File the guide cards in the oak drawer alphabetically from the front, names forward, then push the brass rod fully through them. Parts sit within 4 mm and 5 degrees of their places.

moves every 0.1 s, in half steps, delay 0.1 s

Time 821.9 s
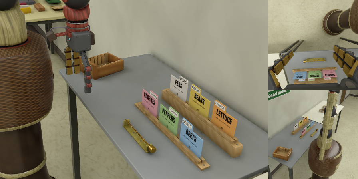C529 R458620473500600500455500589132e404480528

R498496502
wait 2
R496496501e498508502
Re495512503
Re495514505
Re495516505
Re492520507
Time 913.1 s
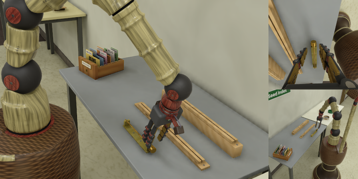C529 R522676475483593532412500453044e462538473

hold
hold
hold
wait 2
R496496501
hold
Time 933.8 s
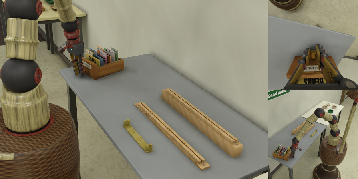C529 R432687634512598513431499572020e415541556

R507496506
R507496506
R507496504
R507496504
R507496504
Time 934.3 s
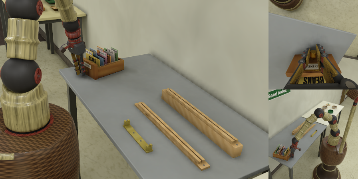C529 R434687636512598513431499573020e416541557

R507498504500500500500
R505498503
R505498503
R505498503
R506496501
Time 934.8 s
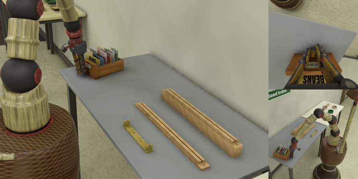C529 R435687637512599512431499573020e416542558

hold
hold
hold
R504498501500500500521
hold
hold
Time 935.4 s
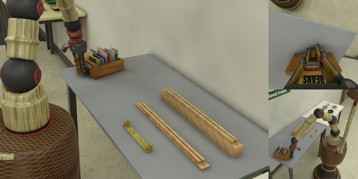C529 R435687637512599512431500572020e416542558

hold
hold
hold
hold
hold
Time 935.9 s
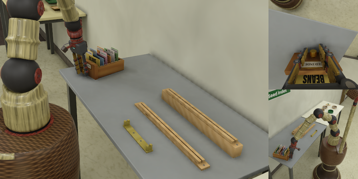C529 R436687637512599512431500572041e417542558

R499496496
R492492490
R481482482
R471464471
R466446466
R473430472
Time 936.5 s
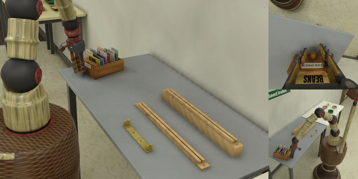C529 R432684634512599512431500572041e414539554

R481430482500500502500
R490446490
R495466495
R498484498
hold
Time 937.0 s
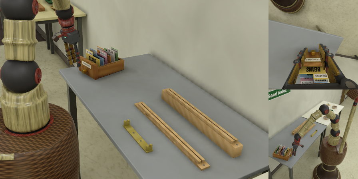C529 R427670630512599513431499572041e412531544

hold
hold
hold
R501496496
hold
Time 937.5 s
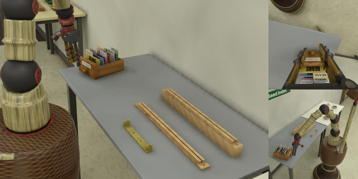C529 R427670630511599512431499572041e412531544

hold
hold
hold
hold
hold
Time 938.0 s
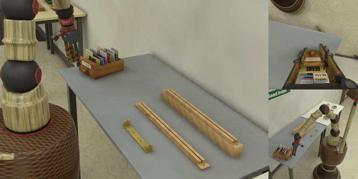C529 R427670630511599512431499572041e411531544

done
